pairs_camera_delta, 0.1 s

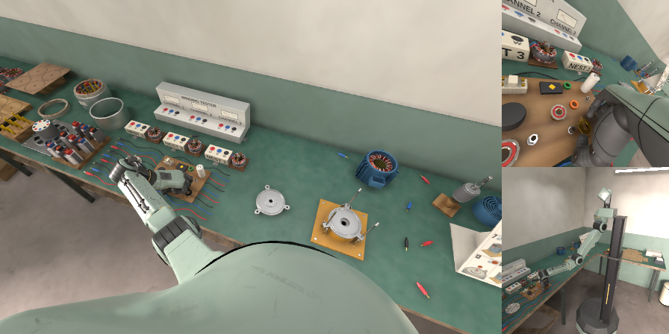R -309 97 957, -1 57 82, 94 -28 21, 23, tips 22 27 129, 22 86 130, 8 52 89, -13 48 80. Base. Head 19 54. Camera 848, 0 -58 -81

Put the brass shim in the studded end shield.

position x=-1 y=+1 z=+1 grip=-6 thumb thumb_x=+0 thumb_y=+5 thumb_z=+0 index index_x=+0 index_y=-5 index_z=+0 middle middle_x=+0 middle_y=+0 middle_z=+0 ring ring_x=+0 ring_y=+0 ring_z=+0 | base forward=+0 left=+0 turn_left=+0.0 | head pan=-0.2 tilt=+0.0
